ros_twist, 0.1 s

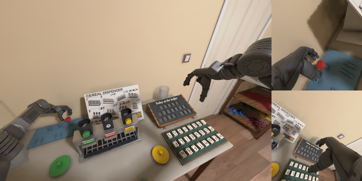R 491 -192 439, 17 5 -99, 92 36 17, 89, tips 15 -6 125, 24 98 126, 6 99 126, -10 40 66, -22 39 59. L 553 614 91, 0 0 -100, -100 2 0, 45, tips 15 -17 124, 24 -77 125, 6 -77 125, -10 -41 66, -22 -39 60. Base. Head 8 32. Camera 86 13 677, 84 11 -54, 13 -99 0

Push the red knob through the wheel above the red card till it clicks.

right_twist: {linear: {x: 0.003, y: 0.002, z: -0.001}, angular: {x: 0.00, y: 0.00, z: 0.00}}
right_gripper: {position: 0.089}
right_thumb: {thumb_x: 0.000, thumb_y: 0.000, thumb_z: 0.000}
right_index: {index_x: 0.000, index_y: 0.000, index_z: 0.000}
right_middle: {middle_x: 0.000, middle_y: 0.000, middle_z: 0.000}
right_ring: {ring_x: 0.000, ring_y: 0.000, ring_z: 0.000}
right_little: {little_x: 0.000, little_y: 0.000, little_z: 0.000}
left_twist: {linear: {x: 0.000, y: 0.007, z: -0.046}, angular: {x: 0.00, y: 0.00, z: 0.00}}
left_gripper: {position: 0.037}
left_thumb: {thumb_x: 0.000, thumb_y: -0.017, thumb_z: 0.000}
left_index: {index_x: 0.000, index_y: 0.000, index_z: 0.000}
left_middle: {middle_x: 0.000, middle_y: 0.018, middle_z: 0.000}
left_ring: {ring_x: 0.000, ring_y: 0.000, ring_z: 0.000}
left_little: {little_x: 0.000, little_y: 0.000, little_z: 0.000}
cmd_vel: {linear: {x: 0.000, y: 0.000}, angular: {z: 0.00}}
head: {pan: 0.00, tilt: 0.00}
